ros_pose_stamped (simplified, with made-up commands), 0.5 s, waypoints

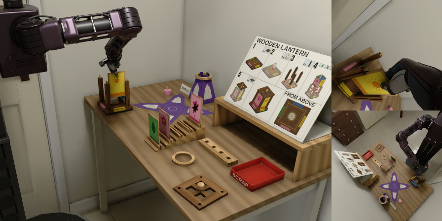R 466 120 993, 35 5 -94, 0 100 6, 0, tips 13 32 104, 19 43 106, 4 42 105, -8 33 51, -17 32 45. Base. Camera -144 -1269 1512, 49 76 -42, 84 -54 1
pose: {position: {x: 0.4656, y: 0.1204, z: 0.9925}, orientation: {x: 0.003, y: 0.984, z: 0.028, w: 0.176}}
gripper: {position: 0.0000}
thumb: {thumb_x: 0.0127, thumb_y: 0.0321, thumb_z: 0.1036}
index: {index_x: 0.0195, index_y: 0.0429, index_z: 0.1058}
middle: {middle_x: 0.0042, middle_y: 0.0424, middle_z: 0.1045}
ring: {ring_x: -0.0084, ring_y: 0.0334, ring_z: 0.0513}
little: {little_x: -0.0174, little_y: 0.0316, little_z: 0.0455}
base: {forward: 0.0000, left: 0.0000, turn_left: 0.000}

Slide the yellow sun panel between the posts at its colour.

pose: {position: {x: 0.4652, y: 0.1204, z: 0.9401}, orientation: {x: 0.003, y: 0.984, z: 0.029, w: 0.177}}
thumb: {thumb_x: 0.0148, thumb_y: 0.0479, thumb_z: 0.0970}
index: {index_x: 0.0174, index_y: 0.0342, index_z: 0.1019}
middle: {middle_x: 0.0043, middle_y: 0.0353, middle_z: 0.1006}
ring: {ring_x: -0.0086, ring_y: 0.0336, ring_z: 0.0513}
little: {little_x: -0.0164, little_y: 0.0315, little_z: 0.0461}
base: {forward: 0.0002, left: -0.0004, turn_left: 0.000}
